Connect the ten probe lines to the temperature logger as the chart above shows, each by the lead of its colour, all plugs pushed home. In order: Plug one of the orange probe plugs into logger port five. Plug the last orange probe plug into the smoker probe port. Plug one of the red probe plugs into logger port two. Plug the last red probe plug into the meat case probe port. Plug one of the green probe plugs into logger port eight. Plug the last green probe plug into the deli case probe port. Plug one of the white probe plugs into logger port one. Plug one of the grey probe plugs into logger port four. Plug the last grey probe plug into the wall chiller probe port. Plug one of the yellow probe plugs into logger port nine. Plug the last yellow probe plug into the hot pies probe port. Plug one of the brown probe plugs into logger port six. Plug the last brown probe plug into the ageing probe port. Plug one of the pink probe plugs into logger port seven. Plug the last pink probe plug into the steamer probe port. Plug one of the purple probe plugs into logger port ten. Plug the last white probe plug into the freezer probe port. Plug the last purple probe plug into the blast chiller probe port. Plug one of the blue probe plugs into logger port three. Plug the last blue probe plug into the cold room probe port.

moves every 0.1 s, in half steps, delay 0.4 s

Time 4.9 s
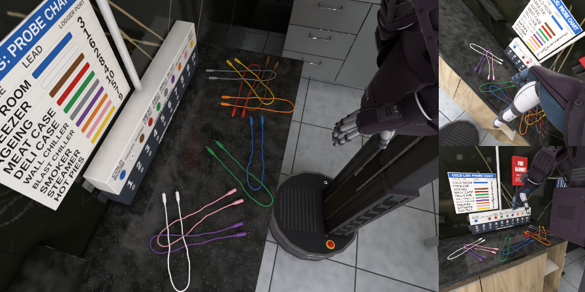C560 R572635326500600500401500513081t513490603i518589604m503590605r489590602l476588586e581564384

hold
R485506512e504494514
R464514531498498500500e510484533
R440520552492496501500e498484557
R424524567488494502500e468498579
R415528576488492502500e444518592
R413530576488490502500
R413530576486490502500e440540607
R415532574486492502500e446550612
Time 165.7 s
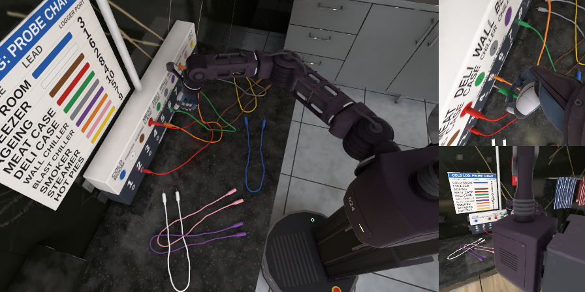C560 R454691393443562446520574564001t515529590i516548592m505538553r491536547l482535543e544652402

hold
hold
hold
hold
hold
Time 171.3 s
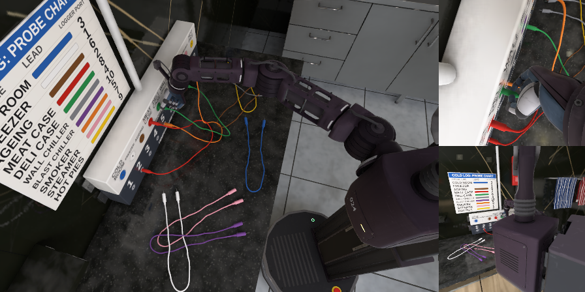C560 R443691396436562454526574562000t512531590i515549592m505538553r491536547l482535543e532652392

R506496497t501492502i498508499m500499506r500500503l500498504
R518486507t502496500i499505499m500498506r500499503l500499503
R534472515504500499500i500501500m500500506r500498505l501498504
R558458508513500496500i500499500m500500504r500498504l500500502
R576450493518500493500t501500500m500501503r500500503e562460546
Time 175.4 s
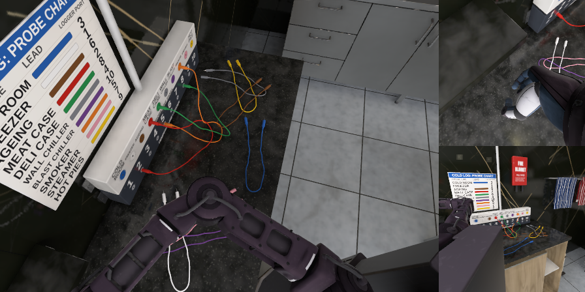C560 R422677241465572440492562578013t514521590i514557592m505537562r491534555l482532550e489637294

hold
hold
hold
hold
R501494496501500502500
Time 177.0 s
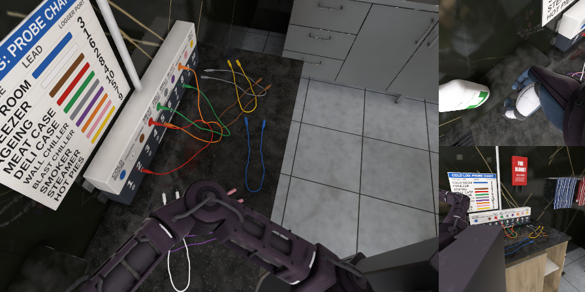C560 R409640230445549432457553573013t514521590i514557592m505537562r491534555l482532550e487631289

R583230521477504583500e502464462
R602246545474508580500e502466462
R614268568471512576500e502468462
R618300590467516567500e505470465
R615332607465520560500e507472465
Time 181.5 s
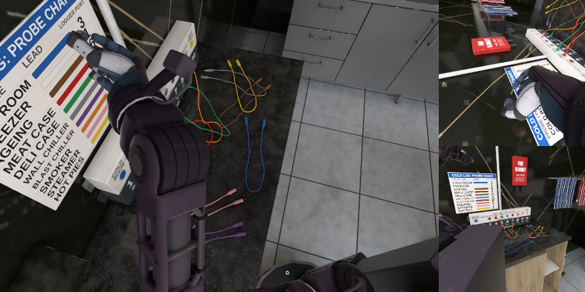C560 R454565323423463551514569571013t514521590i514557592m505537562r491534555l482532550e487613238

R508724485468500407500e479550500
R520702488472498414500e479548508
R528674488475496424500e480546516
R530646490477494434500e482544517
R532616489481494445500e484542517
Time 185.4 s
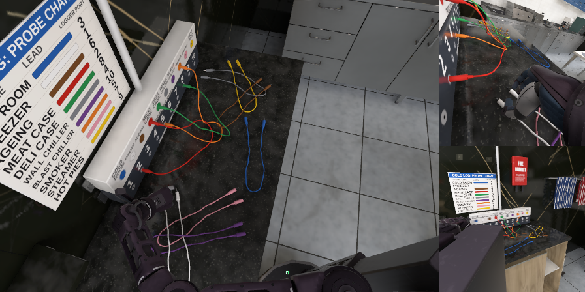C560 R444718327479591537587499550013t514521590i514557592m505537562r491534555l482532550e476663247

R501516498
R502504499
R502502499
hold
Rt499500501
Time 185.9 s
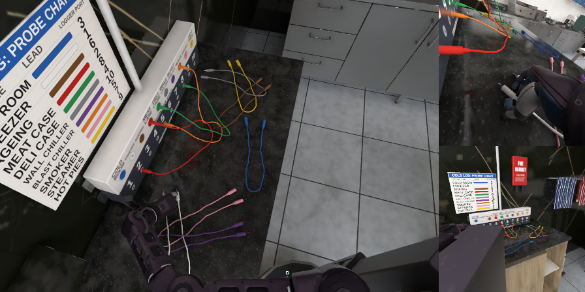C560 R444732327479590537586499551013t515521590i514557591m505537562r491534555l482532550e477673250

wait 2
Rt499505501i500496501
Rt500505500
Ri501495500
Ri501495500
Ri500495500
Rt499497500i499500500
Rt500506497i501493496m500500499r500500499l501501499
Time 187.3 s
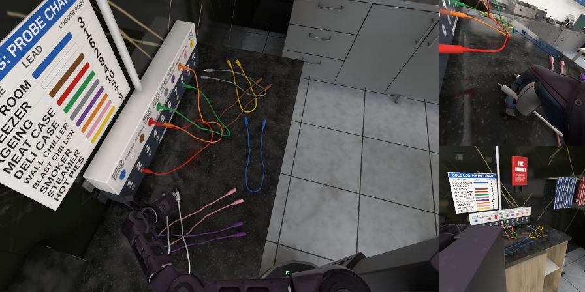C560 R444732327479591537586500551003t515527589i516548590m505537561r491534555l482533549e478674251

Rt503517491i504483489m500500497r500500498l500500498
Rt502516492i503484490r500500498l500500498
Rt502514493i503486491m500500498r500500498
Rt502512494i502488492m500500498r500501498l500501498
R502498499t502510495i502489493r500501498
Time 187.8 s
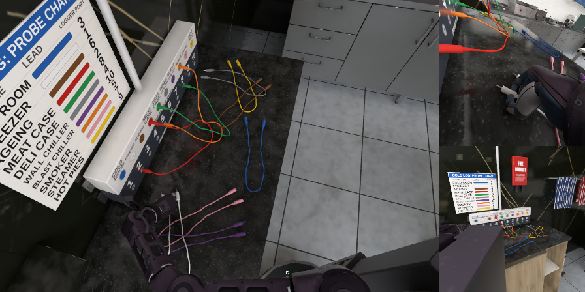C560 R444732327479591537586500551000t515529589i516547590m505537557r491534551l482533546e478674251

R502478499t502511495m500501498
R504454499i501488493r500501499l500501499e494466487
R517426493497494503500t502507497i501492495r500501499e488436466
R536414488494486508500t501503499i500495498e491416444
R565426480491476513500r500501499l500501500e496400435
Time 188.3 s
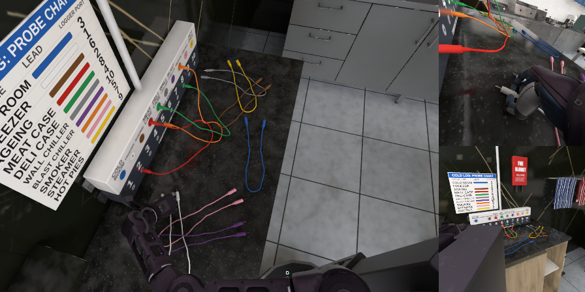C560 R444732327479591537586500551001t514529589i516548591m505537553r492535548l482534543e478674251

R590448473490470515500t502506498i501494497e505378445
R607474468487468514500t502508497i502493496e513354486
R608484470487468514500t502509496i502492495e524326541
R583480477488472510500t501510495i501490493e538332585
R555466487490474507500t501511494i501489492e559342615
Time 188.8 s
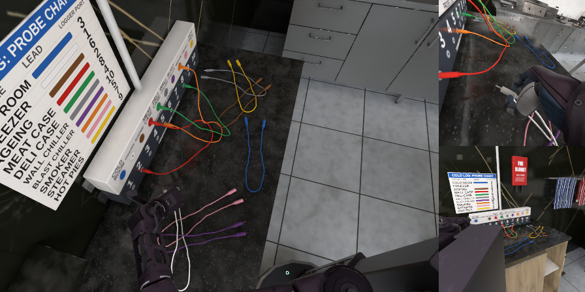C560 R452715324469591528579508561002t515528590i515548591m505538552r492536547l482535543e476656240

R523458494487474506500t502512494i499488492
R479456506485472506500t504513494i498487492
R434464518484468509500
R407494526482466509500t503509497i501491496
R402528527481466507500t502511495i502490494
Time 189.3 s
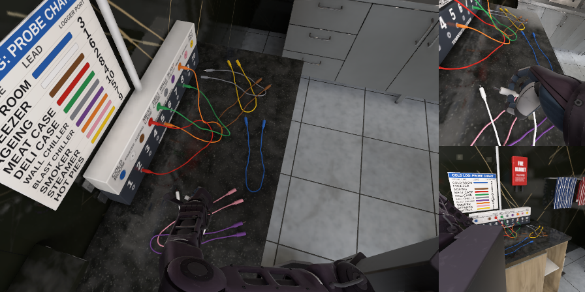C560 R471708318454589508559523577001t514529589i519547590m505538552r492536547l481535543e484615252

R405550530483470507500t502512494i503489493
R412552528487476506500t502514493i503487492
R421548524
R433540519497496503500
R445530513t501514493
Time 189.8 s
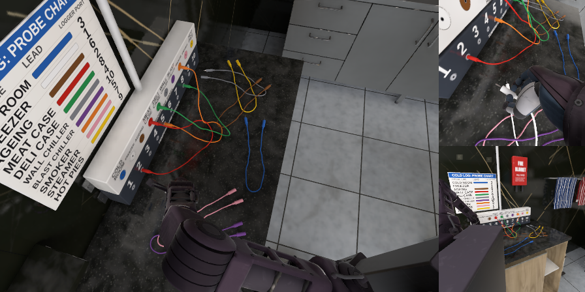C560 R453707322451585481535539585001t516529590i516547591m505538552r492536547l481535543e488611265

R460522511
R481512505
R494504502
Rt502512495i503488493
Rt501507497i502492495
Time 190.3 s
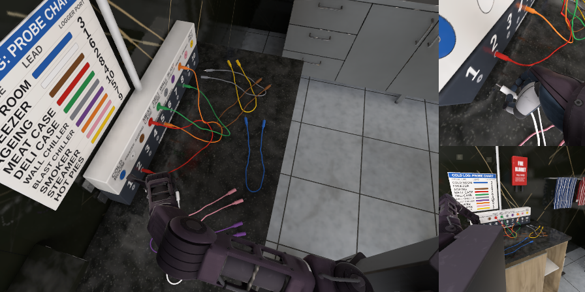C560 R435717328451583473527544586001t516529590i515547591m505538552r492536547l481535543e480631271

Rt501506498i502493496
Ri501493496
hold
hold
hold
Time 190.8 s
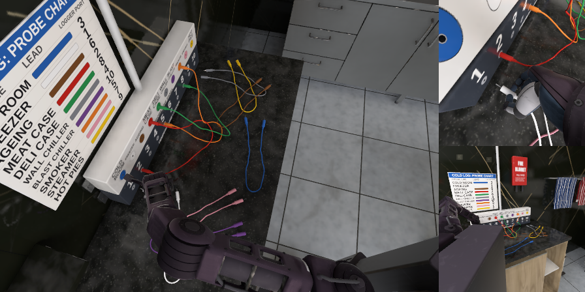C560 R433718328451583473527544586001t516529590i516547592m505538552r492536547l481535543e479634271

R498498501500494500500
R491498505499488498500
R486498508499484498500
R482498509499486498500
R485498504500490500500
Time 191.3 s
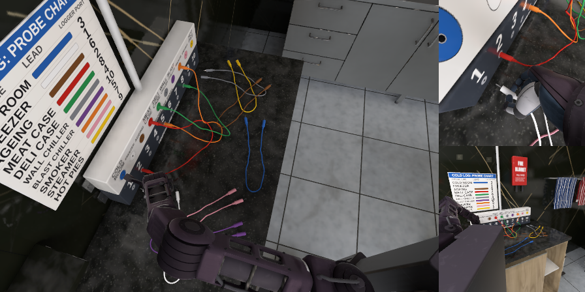C560 R433718328451583473527544586002t516528591i515547592m505538552r492536547l481535543e479634271

R488498503
R492498500
R492498502
R494498502
R494498502
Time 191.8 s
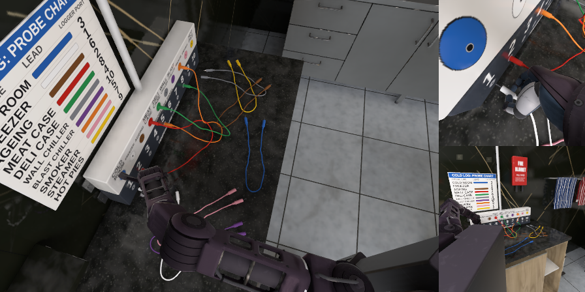C560 R429719330455583468518544588002t516528591i515547592m505538552r492536547l481535543e479638275

hold
hold
Rt502509496i502492496
Rt502510495i502491495
Rt502512494i502489493
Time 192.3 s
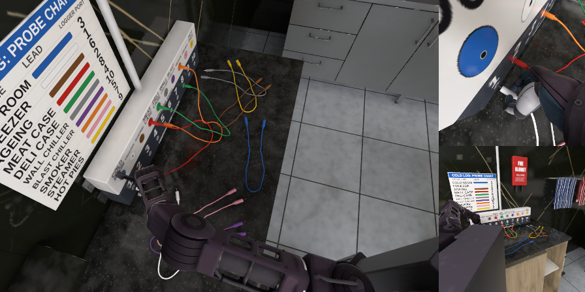C560 R427718331455583467518544588002t515528591i515547592m505538552r492536547l481535543e479640275

Rt502513493i502488492
Rt502514493i502486491
Rt502512494i502488492
Rt502511495i502489494
Rt502510495i502490494
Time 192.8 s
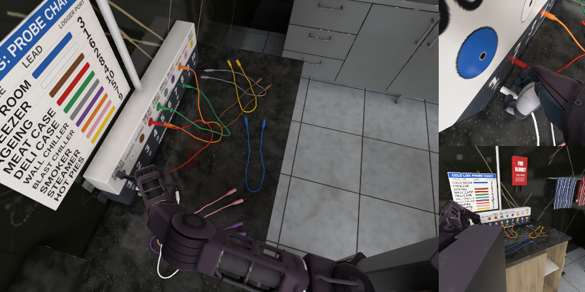C560 R427718331455583468518544588001t515529590i517547592m505538552r492536547l481535543e479640275

Ri502489494
R499498498501504504500t502513494i501487491
R495498497503510512500t502515492i502485489
R493498496505516517500t503517490i503484488e502488499
R491498498505518519500t504519489i504482487
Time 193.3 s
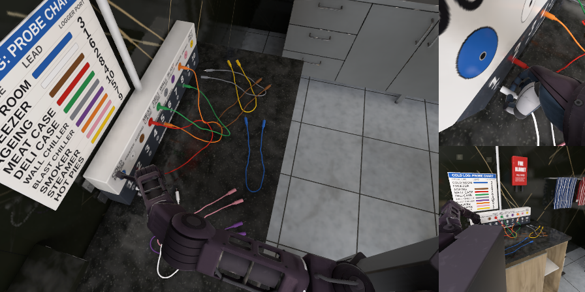C560 R427718331455583468518544588001t516529590i517547592m505538552r492536547l481535543e479640275

R489498499504516515500t504520487i505481485
R489498499502512506500t504520488
R487496499500508500500
R484496500499506498500
R482498501499506498500
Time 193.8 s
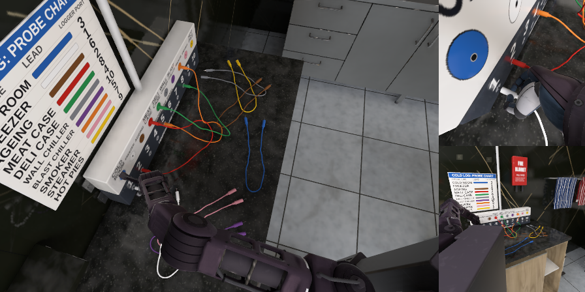C560 R425718331443578475522544587001t515529590i515547592m505538552r492536547l481535543e479638275

R480498501
hold
hold
Rt505520487
hold
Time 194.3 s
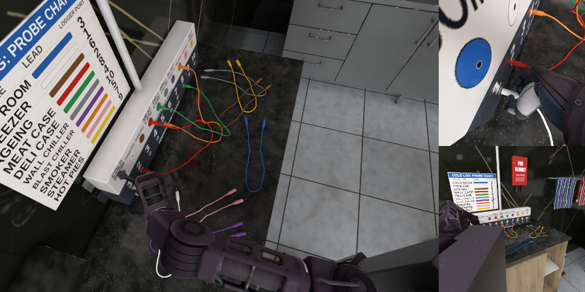C560 R424718332441578479528544585001t513529590i515547592m505538552r492536547l481535543e478641272

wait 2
R493498498t502511495i502489494
R496498495t500499500i500499500
R500498494t500498500i499502500
R502500493t501496500i499504499
Rt500492501i498509499m500499502r500500501l500500501
R505496496t501491501i499509499m500499505r500497503l501498504
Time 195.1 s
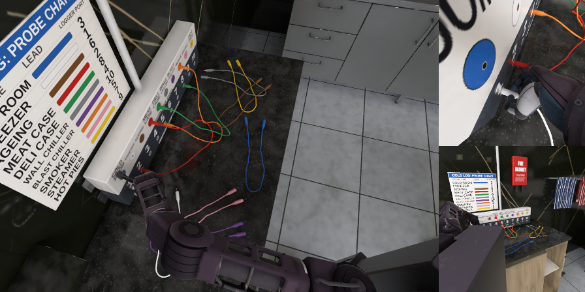C560 R423718332441578480529544585001t512529590i517548592m505538552r492536547l481535543e478642272

R517482502t501497500i499506500r500499504l500499503
R531466506i500501500m500500505r500498504l500498504
R553452498m500500505r500500505l500500503
R573448488m500500505l500500501e531406506
R583456477l501500501
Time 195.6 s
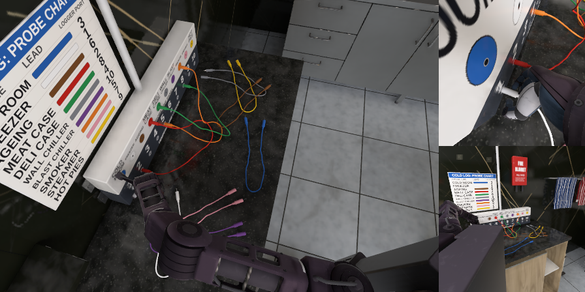C560 R423718331441578479528544585015t513520591i514558591m505537556r492534549l482534545e478640272

R581466471r500500502l500500501
R569476473
R554484477l500500501
R533492485l501499501
hold
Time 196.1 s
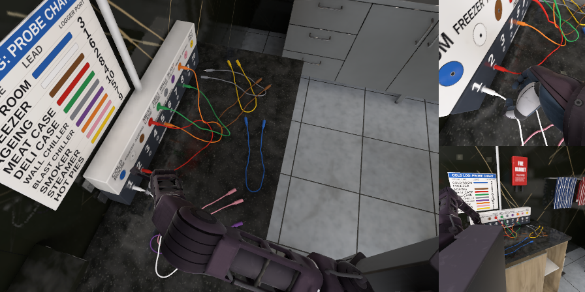C560 R439707329441578479528544585013t514522590i514557591m505537562r492534554l482534548e484621273

hold
hold
hold
hold
R501472498
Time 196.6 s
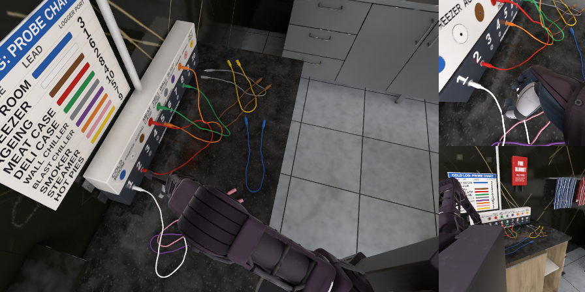C560 R448704326441578479528544585013t514522590i514557591m505537562r492534556l482533550e493609277

R501444498e495484454
R501418496
R503410497
R501410498
R501420498
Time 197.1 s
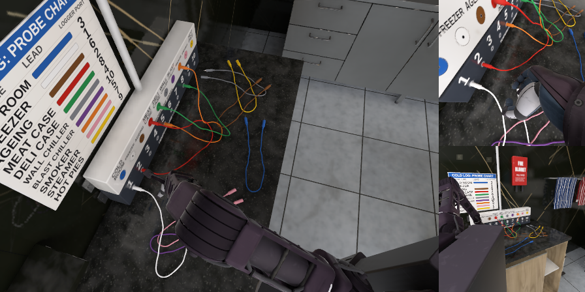C560 R448701326441578479528544585013t514522590i514557591m505537562r492534556l482533550e492609275

R500432500e507486473
R502448499
R502470499
hold
R499498498
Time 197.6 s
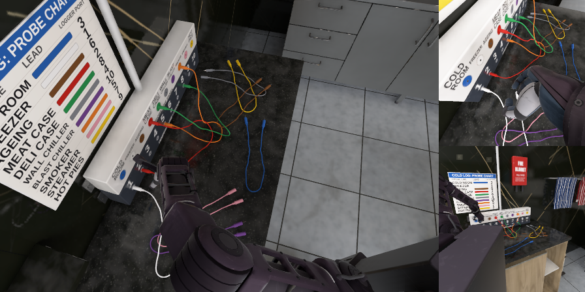C560 R448680325441578479528544585013t514522590i514557591m505537562r492534556l482533550e493603260

hold
hold
hold
hold
B497499501
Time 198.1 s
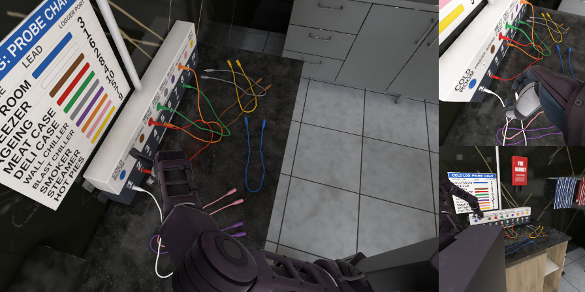C560 R447675325441578479528544585013t514522590i514557591m505537562r492534556l482533550e494602258

B493497502
B488495504
B482492506
B476490508
B471488510
B467486511
B462484513
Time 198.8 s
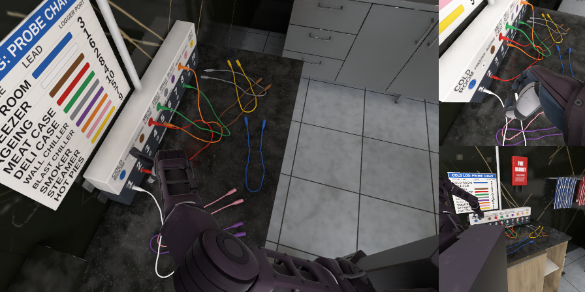C560 R448675326441578479528544586013t514522590i514557591m505537562r492534556l482533550e495602260

B458482514
B454480516
B449478517
B446477518
B442475519
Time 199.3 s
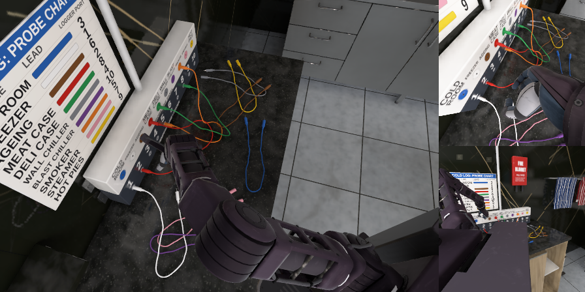C560 R453675336442578477525544586013t514522590i514557591m505537562r492534556l482533550e502602271

B439473521
B436472522
B434472522
B433471522
B431469524
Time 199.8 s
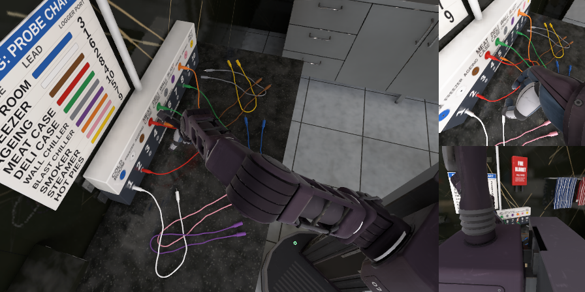C560 R460675352444578473519544588013t514522590i514557591m505537562r492534556l482533550e513602290

B430469524
B429469524
B427468524
B428468524
B428469524
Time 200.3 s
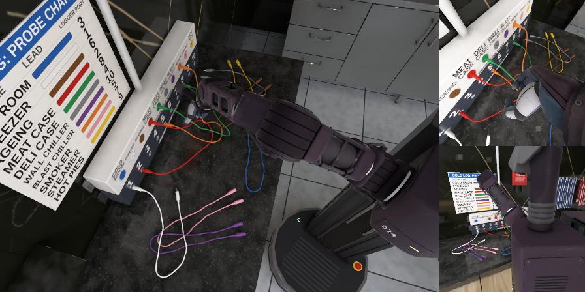C560 R468675374446578469512544589013t514522590i514557591m505537562r492534556l482533550e526602317

B430469524
B430470524
B432470523
B433471523
B437472522
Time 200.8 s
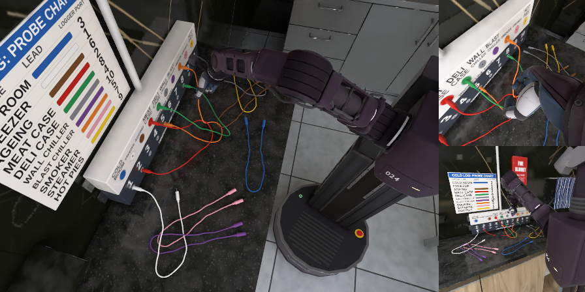C560 R475675400449578464504544590013t514522590i514557591m505537562r492534556l482533550e538602347

B438473521
B441475520
B445476519
B449478517
B452479516
